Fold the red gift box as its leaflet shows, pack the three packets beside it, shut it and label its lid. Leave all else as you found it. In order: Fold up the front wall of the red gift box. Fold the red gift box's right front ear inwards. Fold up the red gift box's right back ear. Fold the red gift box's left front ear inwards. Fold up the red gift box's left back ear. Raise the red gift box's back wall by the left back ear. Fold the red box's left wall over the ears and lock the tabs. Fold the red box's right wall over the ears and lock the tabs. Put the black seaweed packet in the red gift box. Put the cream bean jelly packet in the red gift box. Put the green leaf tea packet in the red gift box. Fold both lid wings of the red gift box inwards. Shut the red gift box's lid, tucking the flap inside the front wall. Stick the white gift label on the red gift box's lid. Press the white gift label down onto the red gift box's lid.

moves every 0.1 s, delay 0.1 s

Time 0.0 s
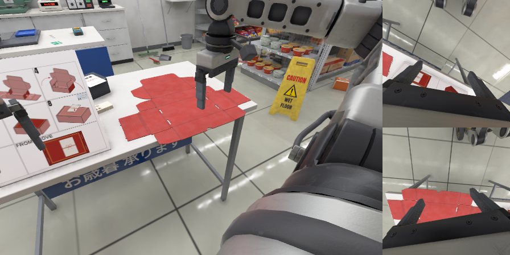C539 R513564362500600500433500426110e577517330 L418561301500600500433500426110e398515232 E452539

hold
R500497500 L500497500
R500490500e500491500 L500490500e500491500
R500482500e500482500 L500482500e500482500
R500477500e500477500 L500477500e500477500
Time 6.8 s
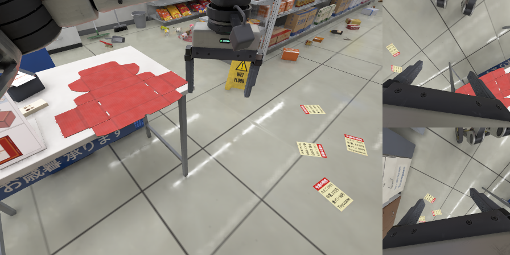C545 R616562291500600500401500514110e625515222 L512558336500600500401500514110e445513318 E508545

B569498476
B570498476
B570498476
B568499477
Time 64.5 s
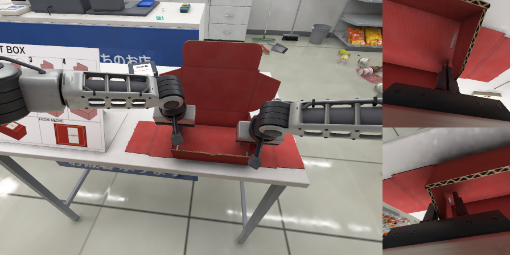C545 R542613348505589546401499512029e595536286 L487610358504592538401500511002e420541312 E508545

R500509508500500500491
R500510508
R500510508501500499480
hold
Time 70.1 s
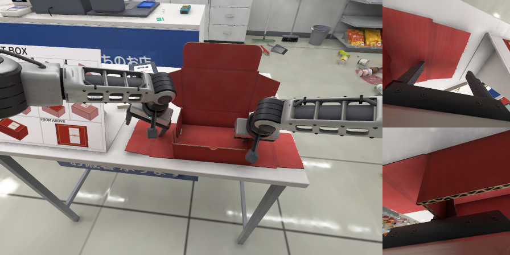C545 R543615352505589545401500512003e593538289 L457611361470592525406467510101e416539312 E508545

L508522499496501474500e471509486
L510520498497501479500
L512518498498501484480
hold
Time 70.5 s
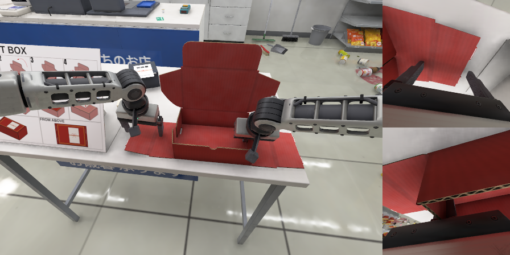C545 R542615352505589545401500512003e593537288 L459615360501598522401498511091e405542306 E508545

L505511499499500498500
hold
hold
hold
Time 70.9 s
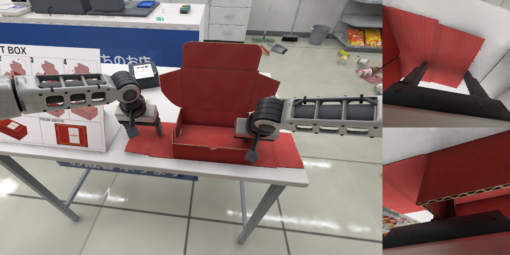C545 R543615352505589545401500512003e593537288 L459616361503597522401500511088e404542305 E508545

L507509498499501501505
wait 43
L506509498498501502500
L507507498499501508500
L508504498500501514500
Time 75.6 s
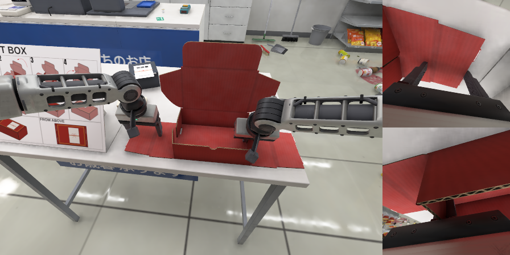C545 R543615352505589545401500512003e593537288 L459615361499597523401496511088e405542306 E508545

L508503498500500517500
L509503498500500517500
L510502498500500514500
L511501498500500510505
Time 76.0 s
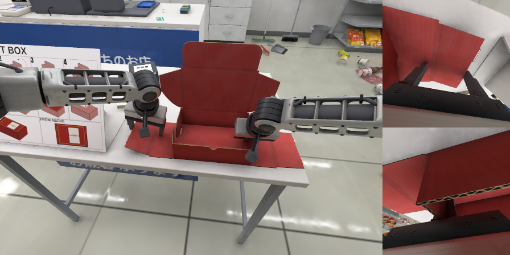C545 R542615352505589545401500512003e593537288 L459612360476594525404472510086e415540311 E508545

L513498498499500501500
L515495498498500493500
L517492498497501486500
L519491498497501483500
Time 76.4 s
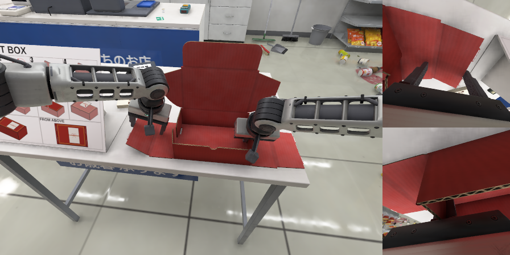C545 R543615352505589545401500512003e593537288 L461608360478595524404475510084e414538311 E508545

L520493498497501481500
L520495498497501480500e485500493
L521498497497501480500
L517500499498501484490
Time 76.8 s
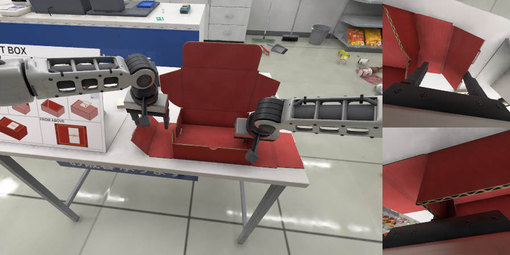C545 R542615352505589545401500512003e593537288 L466605359499598522401497511082e409538309 E508545

L508505500499500492487
L500511501499500500460
L492513503500500504460
L490512503500501505460
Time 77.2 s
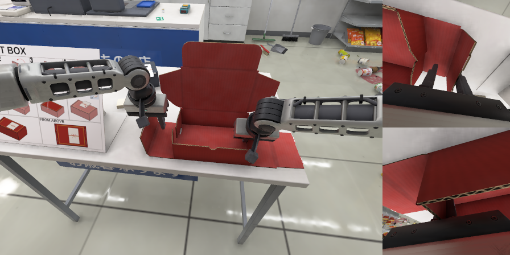C545 R542615352505589545401500512003e593537288 L467607359506598521401504511030e407540307 E508545

L493509503500500504500
hold
L501502501
hold
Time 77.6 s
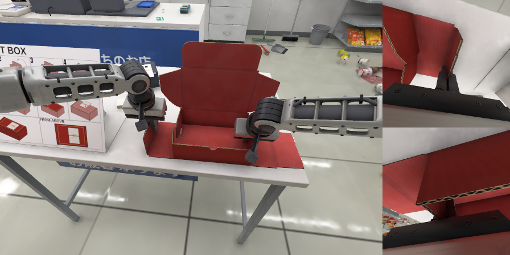C545 R542615352505589545401500512003e593537288 L465609359502598521401500511002e407540307 E508545

hold
hold
L503495501501500506500
L506487501502500512500
L509483501503501514500
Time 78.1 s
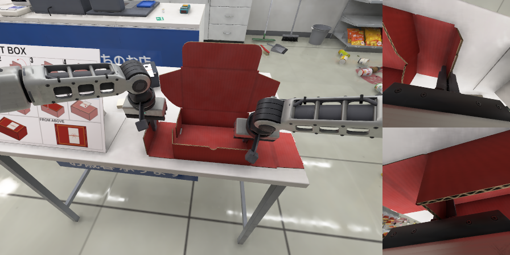C545 R542615352505589545401500512003e593537288 L466608359499598521401497511002e408540308 E508545

L510484501504501513500
L512484500504501512500
L514484500504501511500
L515486501504501511500e525487508
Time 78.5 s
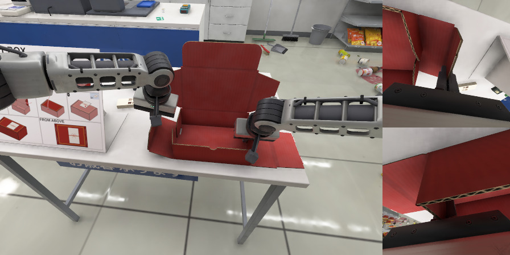C545 R542615352505589546401499511003e593537288 L469600358477594524404474511002e421534313 E508545

L519486501504502510500
L521487500505502509500
L519491500504502508500
L519496500503502504500
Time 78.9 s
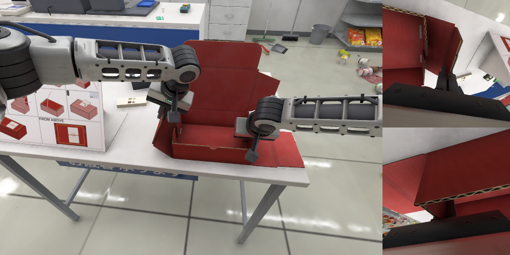C545 R542614352505589546401500512003e593537288 L476594358462588528410458510002e433530316 E508545

L521499500502502498516
L524503500502502492500
L523504500501502490527
L522502500500501488500
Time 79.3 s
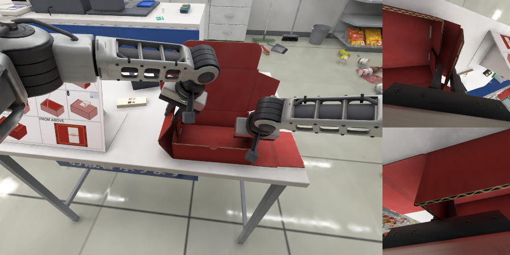C545 R542614352505589546401500512003e593537288 L484593357465589530409461510033e437531316 E508545

L522501500499500487513
L522500500499500487500
L521499500500501487508
L519500500499501488500
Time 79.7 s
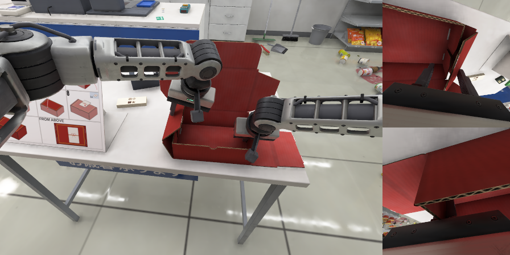C545 R542614352505589546401500512003e593537288 L493592356482594530403478511064e435532316 E508545

L517502500499500490500
L515505500499500492500e500502500
L514508500500500494500
L513511500501500495500
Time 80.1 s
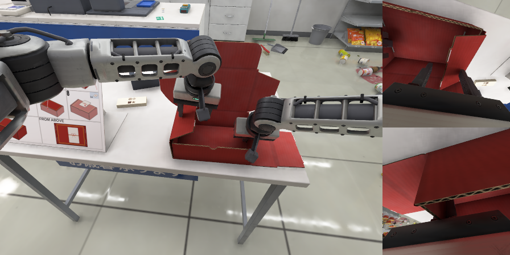C545 R542615352505589546401500512003e593537288 L500593355495596529401491512064e435534316 E508545

L512514500502500497500
L510515500
L507516501501500501497
L503517501502500502500
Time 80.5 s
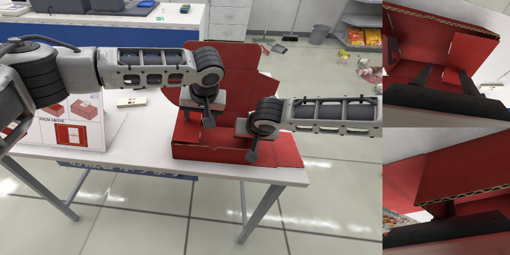C545 R542615352505589546401500512003e593537288 L504597355498595531401494511065e437536316 E508545

L498519502502500503495
L494518502502501503500
L491516503502500503492
L489515503
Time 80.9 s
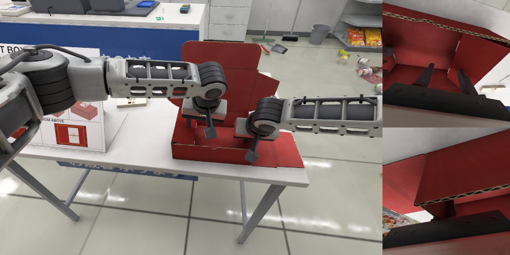C545 R542615352505589546401500512003e593537288 L503603355494593535401489512050e438540316 E508545

L488515503500500501493
L487515503500500499500
L487513503501500498494
L486515503501500498500
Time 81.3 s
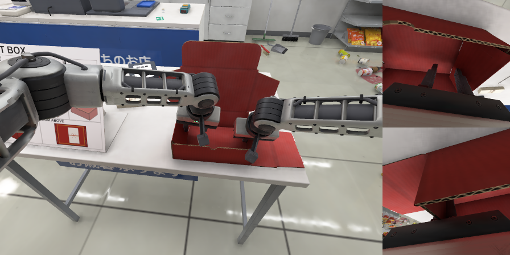C545 R542615352505589546401500512003e592537288 L499607355494593537401489512042e435541316 E508545

L485516503502500497496
L485516504504500497500e481504496
L486514504506500497500e483503496
L488514503506500498500
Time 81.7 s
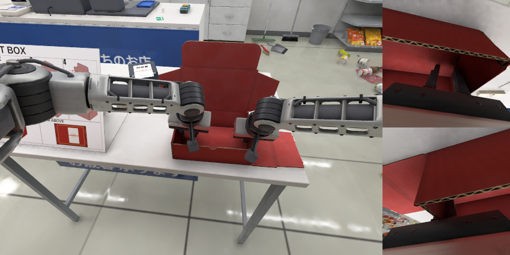C545 R542615352505589546401500512003e592537288 L495612356499591542401494512030e428543314 E508545

L489516503504499499500
L490517503503499500500
L491518502502499500500
L491518502
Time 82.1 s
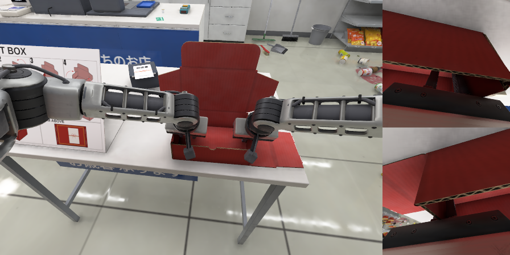C545 R542615353505589546401500512003e592538289 L494614356501588548401494512031e426545314 E508545

hold
hold
hold
L494512502495499498500
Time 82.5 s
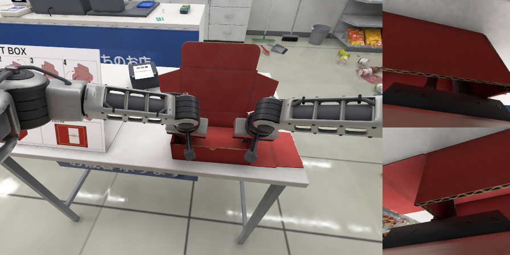C545 R542615353505589546401500512003e592538289 L494614356500588548401494512030e427545314 E508545

R503515500500500500516 L498510501489499497500
L501507503488499496500
R503512500 L503506504489500496500
R505496498497501499500 L502510503493500497500
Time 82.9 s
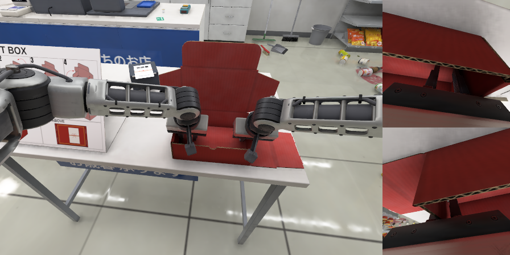C545 R542615352504589546401499511018e592537288 L495615355502594534401498511031e428545314 E508545

R505478496494501500500 L501514501497500499500
R501459498494500501500 L500514499
R501455498493500501500e505473497 Le502506499
R504459498492499501500e505475496 L500514499
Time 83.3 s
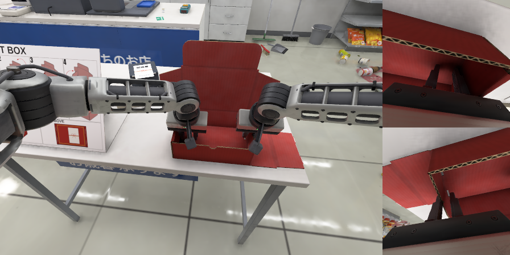C545 R543603351504592538401500512019e594529287 L495615355503595530401500511031e428545314 E508545

R511466498491499501505e507481494
R527483497491500501500e512490490
R543501497491500501535 Le502504500
R546520497493500502500
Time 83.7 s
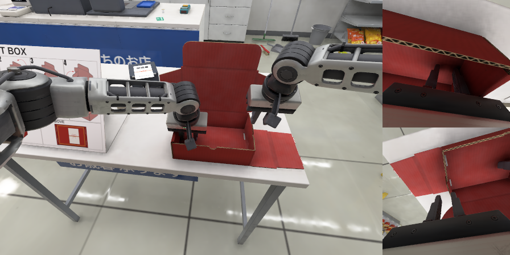C545 R551592349503596526401500512038e600524283 L495615355503595530401500511031e428545314 E508545

R541533498496500502531
R532542498498500502500
R525542499499500502528
R516535499
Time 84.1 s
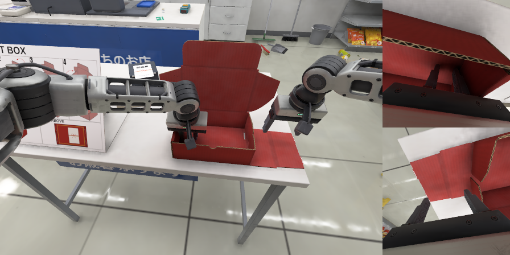C545 R567605347499598521401497511098e605532278 L495615355503595530401500511031e428545314 E508545

R508527500
R503521500
R500518500
R498511501
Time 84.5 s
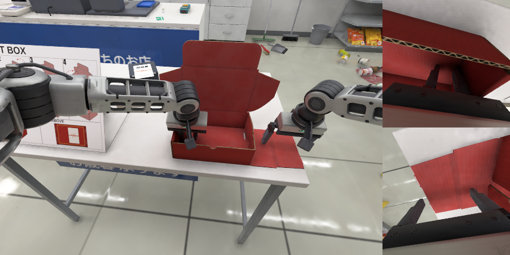C545 R570616347499598521401496511110e605537277 L495615355503595530401500511031e428545314 E508545

R496508502500500500474
hold
R498508501
R494508501499500498500
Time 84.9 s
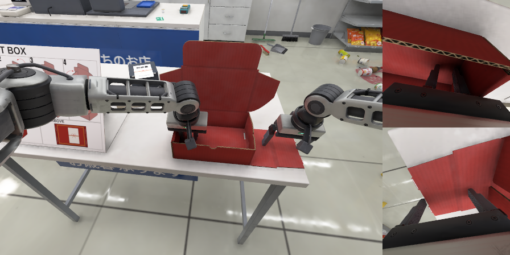C545 R570616347497597522401494512094e606537277 L495615356503595531401500511031e428545314 E508545

hold
hold
hold
hold
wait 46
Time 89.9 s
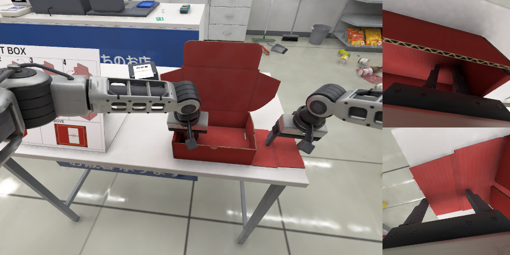C545 R571616347497598522401495512091e606537277 L496615355504595531401500512031e428545314 E508545

R492504501498499490500
R493500501497499481500e479490521
R493497501496500474500e471487527
R493498501496500474493e467492528
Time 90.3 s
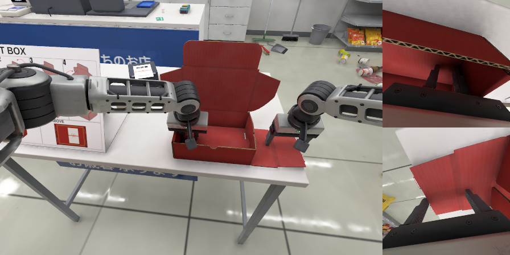C545 R571614347517597520402515512088e601534283 L496616355504595530401500512031e429545314 E508545

R492500501497499477500e467496525
R491500501497499478491e466499523
R491501501496499478500e462499522
R490503501497499481521e466504518 L497514500498500500497
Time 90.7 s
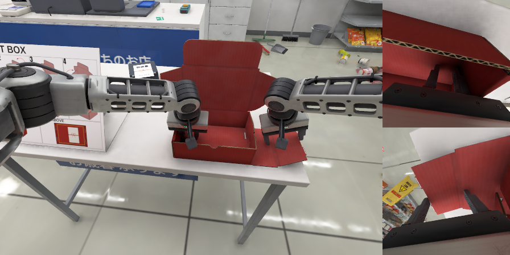C545 R570610347544588517410543512083e591531290 L496615356504595531401500512031e429545314 E508545

R495506501498499495500e488502506
R500511500500499511522e516503492
R498519500501499522500e529505484
R497521500502499526506
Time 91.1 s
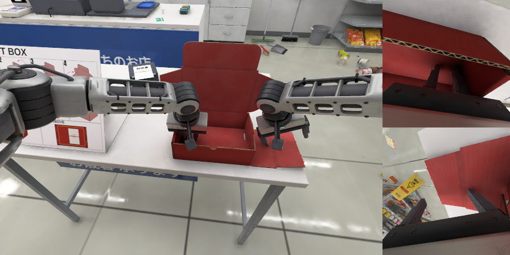C545 R571610347543589516410541511102e591531290 L495615356504595530401500511030e428545314 E508545

R496521500502499526500
R495521500502499525500
R492519501502499521500 L498514500
R490516501501500516479
